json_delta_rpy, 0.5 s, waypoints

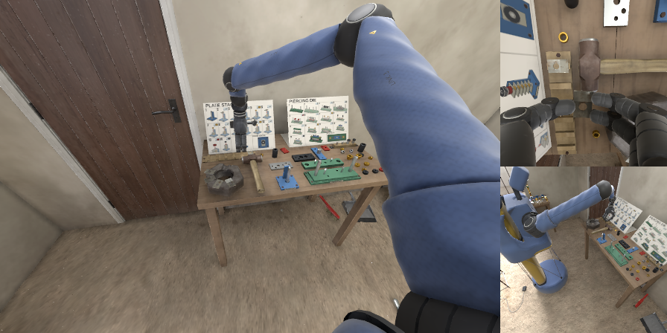R 905 -163 894, -1 1 -100, -99 17 1, 23, tips 0 -25 158, 15 21 160, -15 21 160. Base. Head -14 38. Camera 141 -25 1380, 76 -19 -62, -24 -97 0

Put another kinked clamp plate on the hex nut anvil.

{"arm": {"position": {"x": -50.1, "y": 14.2, "z": -1.3}, "rotation": {"roll": 0.1, "pitch": 0.0, "yaw": 51.5}, "grip": 0.06, "thumb": {"thumb_x": 0.0, "thumb_y": 3.6, "thumb_z": -1.7}, "index": {"index_x": 0.0, "index_y": -1.9, "index_z": -0.8}, "middle": {"middle_x": 0.0, "middle_y": -1.9, "middle_z": -0.8}}, "base": {"forward": 0.1, "left": 0.0, "turn_left": 0.0}}
